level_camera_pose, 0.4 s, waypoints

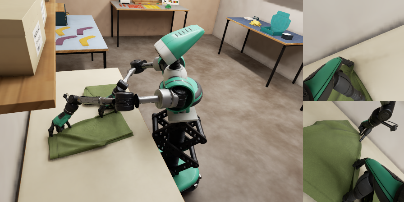R -207 927 1184, -1 100 0, -86 -1 -51, 89, tips 15 -6 124, 24 99 125, 6 98 125, -10 40 66, -21 39 60. L -461 924 985, -3 100 5, 75 -1 66, 96, tips 15 10 124, 23 -102 126, 6 -104 125, -10 -40 66, -21 -39 59. Base. Camera 1748, 5 56 83, 100 -9 0
R448732546499600500414499449089t500500500i500500500m500500500r500500500l500500500 L385731496497600505575499566096t500500500i500500500m500500500r500500500l500500500 B500500500

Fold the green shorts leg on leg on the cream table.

R449732546499600500414499449096t500495499i500502500m500504500 L383731500497600506575498566096i501497499m500500501l500500499
